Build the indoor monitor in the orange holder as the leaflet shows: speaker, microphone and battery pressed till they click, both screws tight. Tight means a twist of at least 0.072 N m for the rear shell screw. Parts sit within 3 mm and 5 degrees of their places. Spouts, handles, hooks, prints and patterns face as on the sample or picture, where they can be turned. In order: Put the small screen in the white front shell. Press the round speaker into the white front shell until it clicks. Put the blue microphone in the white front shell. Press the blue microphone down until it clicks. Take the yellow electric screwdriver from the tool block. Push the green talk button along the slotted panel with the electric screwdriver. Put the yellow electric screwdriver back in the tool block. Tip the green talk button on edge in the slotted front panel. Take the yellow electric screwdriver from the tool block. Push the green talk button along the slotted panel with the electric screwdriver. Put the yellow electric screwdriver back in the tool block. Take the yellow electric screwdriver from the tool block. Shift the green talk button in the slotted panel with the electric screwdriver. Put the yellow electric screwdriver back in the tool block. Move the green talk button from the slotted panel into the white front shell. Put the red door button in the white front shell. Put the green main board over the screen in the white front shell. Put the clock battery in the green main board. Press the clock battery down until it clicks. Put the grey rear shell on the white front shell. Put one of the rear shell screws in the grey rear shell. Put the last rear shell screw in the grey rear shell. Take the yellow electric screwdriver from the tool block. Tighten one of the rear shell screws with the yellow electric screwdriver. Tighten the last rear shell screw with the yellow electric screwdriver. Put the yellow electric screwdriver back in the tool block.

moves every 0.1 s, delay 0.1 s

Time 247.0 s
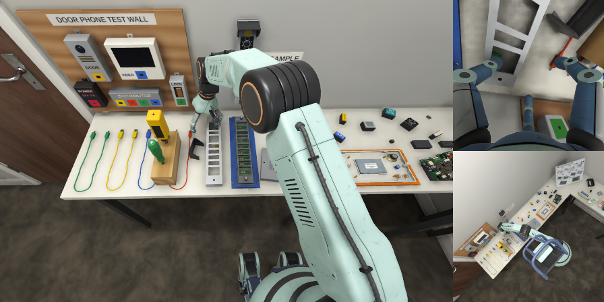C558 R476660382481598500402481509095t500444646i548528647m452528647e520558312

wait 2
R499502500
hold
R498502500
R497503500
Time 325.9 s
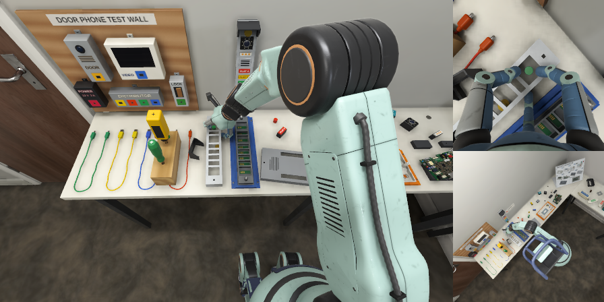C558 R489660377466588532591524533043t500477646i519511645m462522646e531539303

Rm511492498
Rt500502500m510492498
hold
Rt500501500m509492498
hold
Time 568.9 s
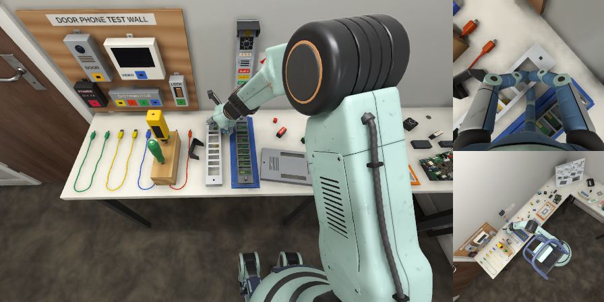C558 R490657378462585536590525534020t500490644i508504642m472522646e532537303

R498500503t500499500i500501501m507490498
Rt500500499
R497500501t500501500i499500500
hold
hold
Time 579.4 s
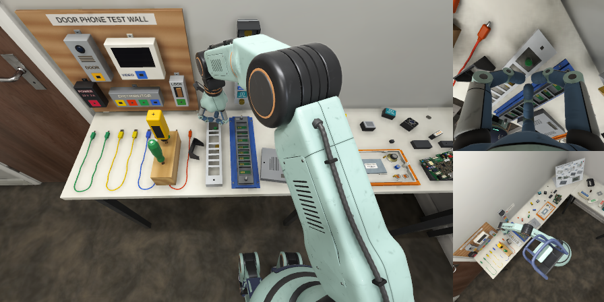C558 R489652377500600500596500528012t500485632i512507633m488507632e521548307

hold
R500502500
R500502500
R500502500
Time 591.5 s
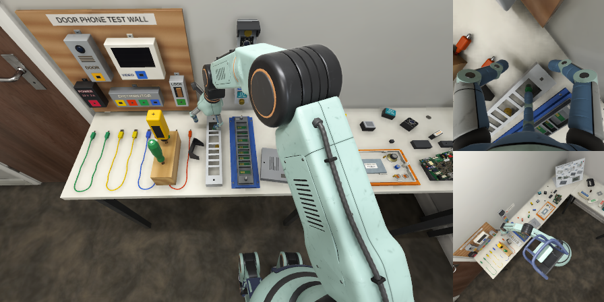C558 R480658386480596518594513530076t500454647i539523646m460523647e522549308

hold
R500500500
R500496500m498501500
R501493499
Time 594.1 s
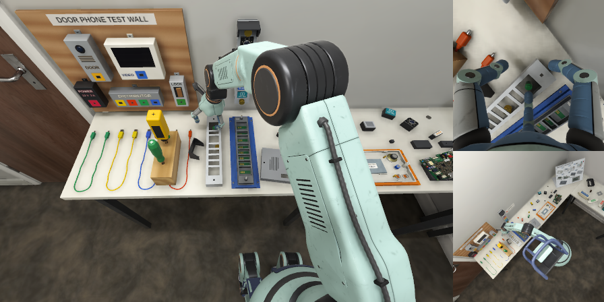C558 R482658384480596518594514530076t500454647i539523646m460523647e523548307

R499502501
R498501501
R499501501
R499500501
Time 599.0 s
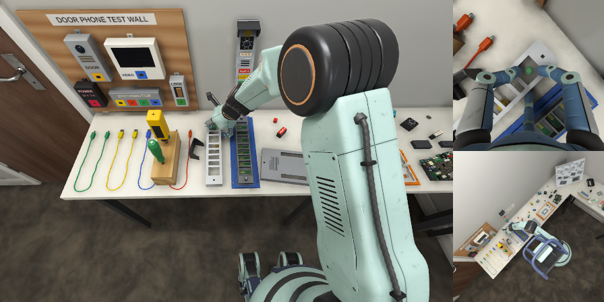C558 R489660377466588532591523533041t500480647i519511647m462523647e531539303

Rt500502500
Rt500504498i497498498m505496499
Rt500504498i495497497m508495499
Rt500504498i495497497
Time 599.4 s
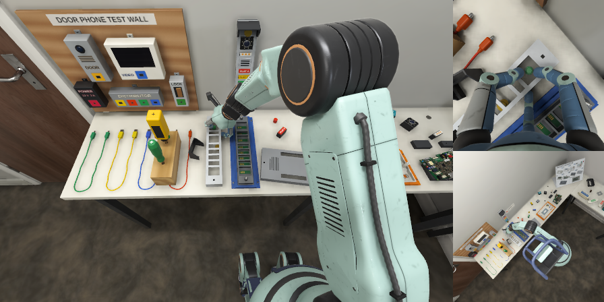C558 R489660377466588532591523533034t500484645i514508645m464522646e531539303

Rt500503499i496498498m507495499
Rt500502499
Rt500502500i498499500m507495499
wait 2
Rt500502500i498499500
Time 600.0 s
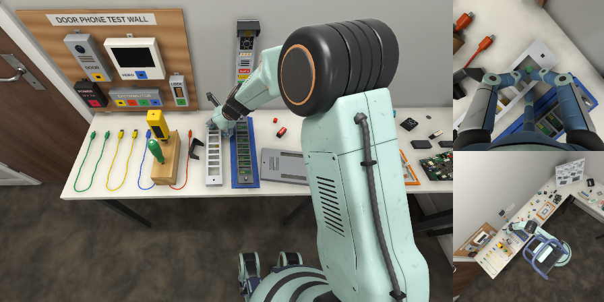C558 R489660377466588532591523533025t500489645i509505644m466521647e531539303

Rm507494499
Rm507494498
Rm508494498
hold
Rt500501500
hold
Ri499500500
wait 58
R498500501498500499500m506494499
R497501502496501497500t500499500i501500500m505495499
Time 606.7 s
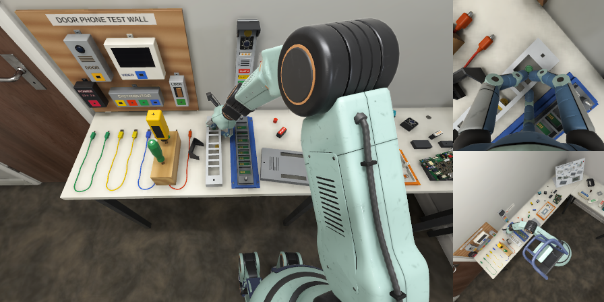C558 R489660377466589531591523533022t500490644i508505644m467521646e531539304

R496502502495500495500i502501500
R497503503495500494500i502501501m504495499
R497503503495501494500t500499501m504495499
R498502502496501495500
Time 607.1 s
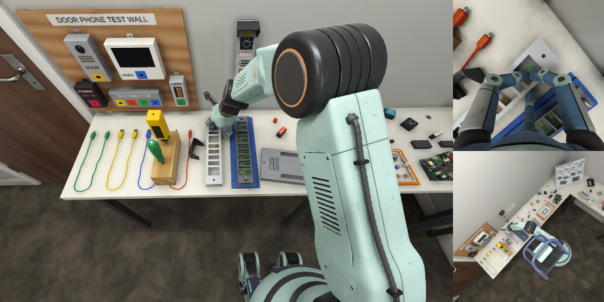C558 R489661377473593525593519532024t500489645i509505644m467521646e528542305

R498502502
hold
R499501501500500500500
Ri501500500
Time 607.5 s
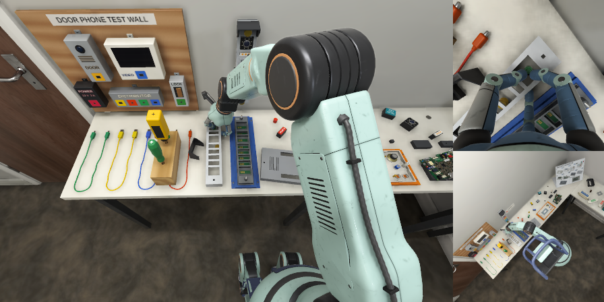C558 R489662378477595522594516531025t500489645i510506645m467520646e527542305

Rt500499500
hold
hold
hold
hold
hold
hold
Rm504497500
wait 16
R498501500498500498500t500501500m504496499
R497501501496500496500i499500500
R497502502494500494500
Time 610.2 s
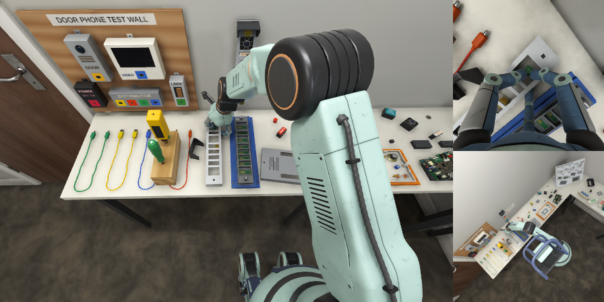C558 R489662378479596520594515531025t500488645i510506645m468521646e526544306

R498502502493500493500
R498502501494501493500
R498501501495501494500
Rt500501499i499499499m505495499
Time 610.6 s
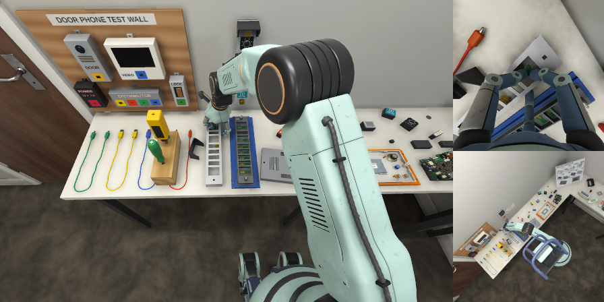C558 R489663378488599511595508529025t500489645i510506645m468521646e524548308

Ri499499500
hold
hold
hold
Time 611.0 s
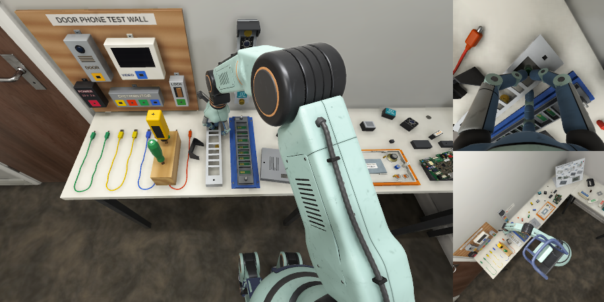C558 R489663378490599510595507529023t500489645i509505645m468521646e523549308

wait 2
Rt500500501m504495499
R499499500499500499500i501500500m503496499
Rt500499500
Rt500499500i501501500
R499500500
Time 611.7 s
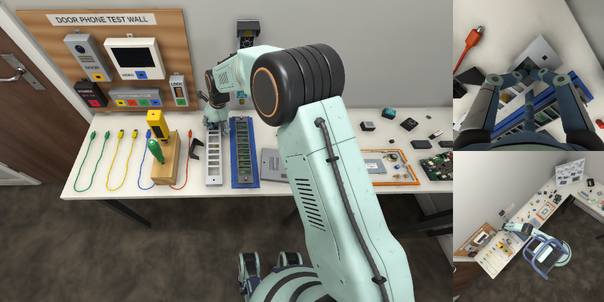C558 R489663378491599509595506530024t500489645i510505645m468521646e523549308

R498500501499500499500m502496499
hold
hold
hold
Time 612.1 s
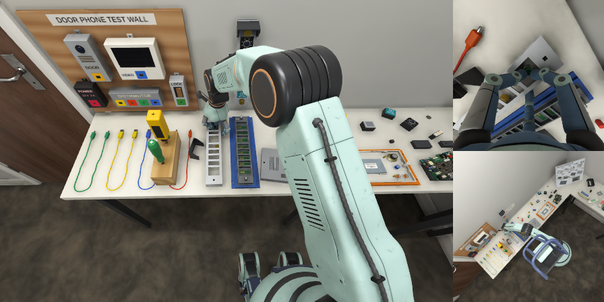C558 R488663378491599508595506530026t500489645i510506645m467521646e523550308

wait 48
R500499500
R499498500
R499497500
R499497500
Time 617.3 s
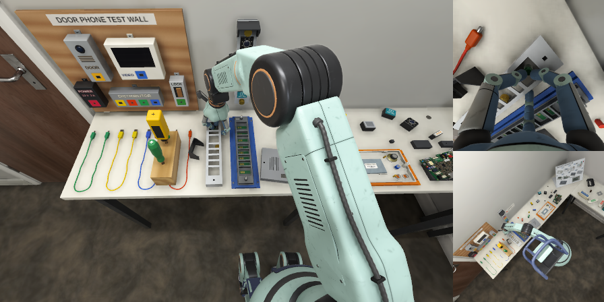C558 R488662378491599508595506530026t500489645i510506645m467522647e523550308

R499497500
R498498500
hold
R498499500
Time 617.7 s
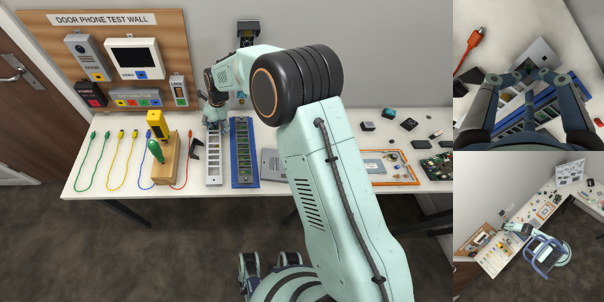C558 R488662378491599508595506530026t500489645i510506645m466522647e523549308

hold
hold
Rm504495499
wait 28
Rt500501500i499499500m505493499
hold
hold
hold
Rt500491502i507504502m517486500
Rm518485500
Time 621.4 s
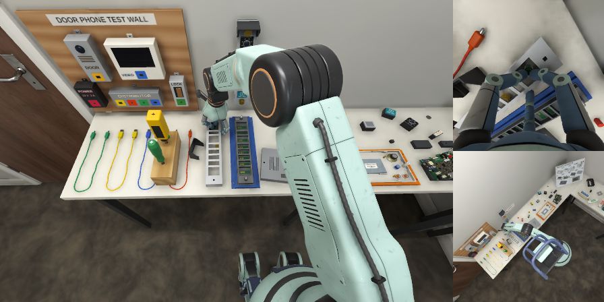C558 R488661378491599508595506530025t500489645i510505645m467523647e522549308

Rt500493501m519483498
Rm520482496
Rm521481495
Rm524479492
Rt500502500i498499500m523479491
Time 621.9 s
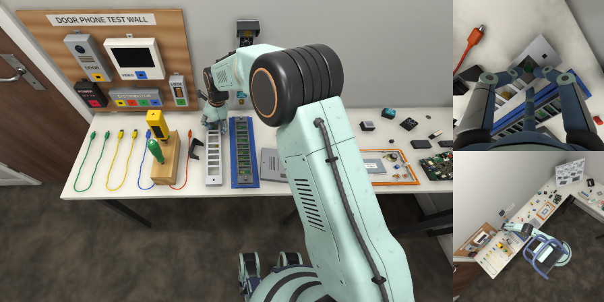C558 R488661378492599507595505530032t500481647i516509647m472520652e522549308

Rt500503499i496498498m518485492
Rt500505498i493496497m519485492
Rt500501500i499500500m512489496
Ri502501501m514487495
Rm518484493
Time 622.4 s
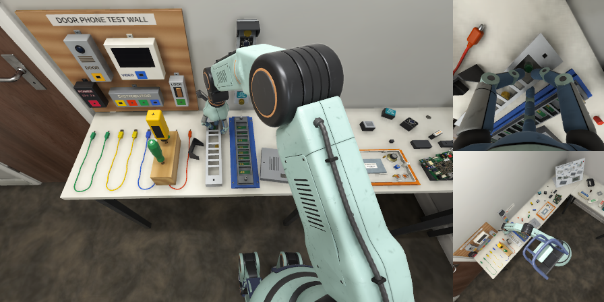C558 R488661378492599507595505530027t500484646i512507646m472521651e522549308

Rm521481492
Rm523479491
Rm525478489
Rm526476487
hold
Rt500498500i502501500m527475484
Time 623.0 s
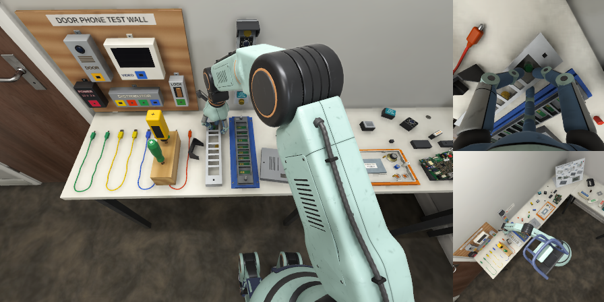C558 R489661378492599507595505530028t500483647i514508646m474519650e522549308

R495500503502501503500t500497500i503502500m527474483
R495499502505501506500m528473482
R495497502508500508500m529473481
R495496502510500511500t500498500i502502501m528473480
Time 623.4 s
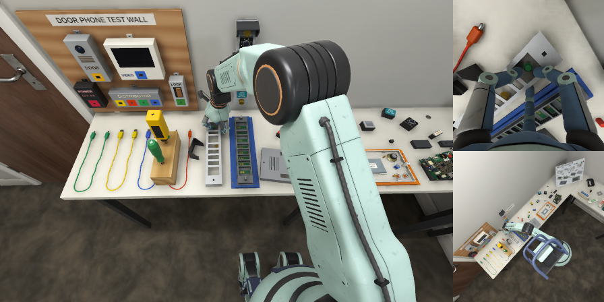C558 R489661377486598512595509530030t500480647i517510646m475517649e524546307

R495496501511501512500t500487500i512507501m518478483
R495497500511501513500t500475500i522513500m507483487
R495498500510500512500t500478500m503484489
R497499499508500509500m502484491
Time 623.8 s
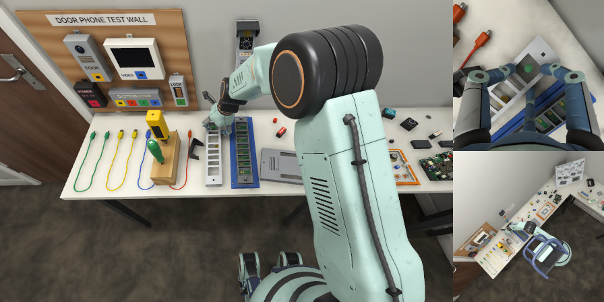C558 R489660377472593525593519532056t500462647i531518647m472521646e528541304

R498499499505501505500m502483494
R498499499i502501500m500483496
Rm499484498
Rm497485499
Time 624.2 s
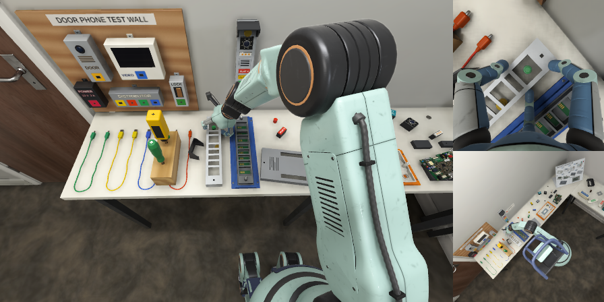C559 R490660377467589531592522533069t500454647i539523647m469519643e530539303

Rm496486499
Rm494487500
Rt500501500i499499500m497487500
Rt500512500i490494500m497497502
Rm498501502
Rt500513500i489494500m498501502
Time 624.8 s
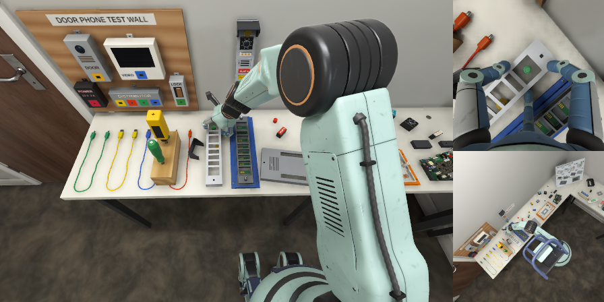C558 R489660377467589531592522533060t500463647i533519647m466521645e530539303

Rt500513500i489494500
Rt500513500i489494500
Rt500513500i489494500
Rt500506500i494496500
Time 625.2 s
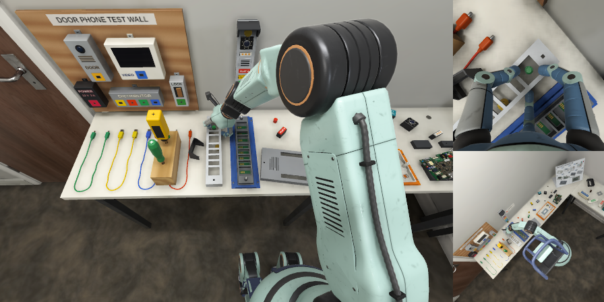C558 R489660377467589531592522533041t500479647i520512647m465522646e530539303

Rt500504500i495497500
Rt500502499i498498499m502497500
Rt500505498i494497497m506494499
Rt500505498i495497497m506494499
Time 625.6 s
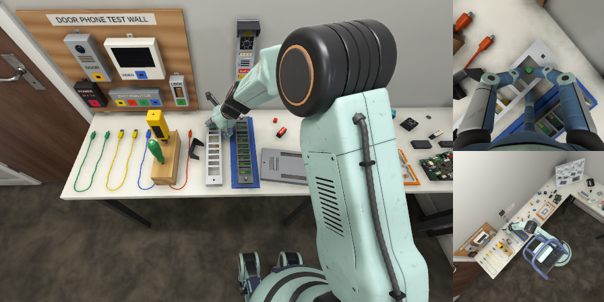C558 R489660377467589531592522533034t500483647i516509646m466522646e530539303

Rt500505498i495497498m507493499
hold
hold
hold
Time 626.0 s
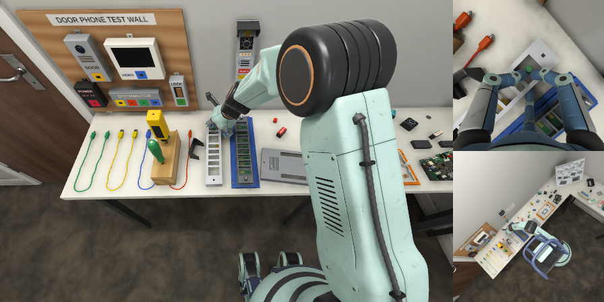C558 R489660377467589531592522533025t500489644i510506644m468521646e530539303

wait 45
R496500501498500499500t500499500m505494499
R496501502496500496500i501501500m504495499
R496501503494501494500m503494499
R497502503494501493500t500499501i502501501m503494499
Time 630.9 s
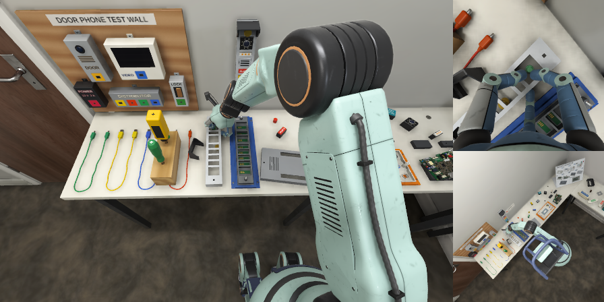C558 R489660377470591528592521533026t500488644i510506644m468522646e529540304

R497502503494500493500m503494499
R497501503494500493500
R497501503494501494500
R497501503495501495500m503495499
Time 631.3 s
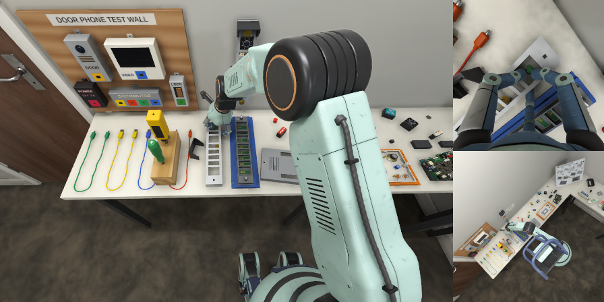C558 R488661377481597517594513531028t500487645i512507645m467522646e526544306

hold
R499499502499500499500
R499499501t500499500
Ri501501500
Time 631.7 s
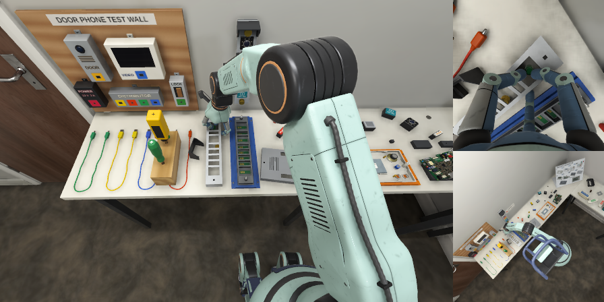C558 R488662378485598514595511530028t500487645i512507645m467523646e525546307

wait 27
R499500501
R499500502
R498500502
R498501502
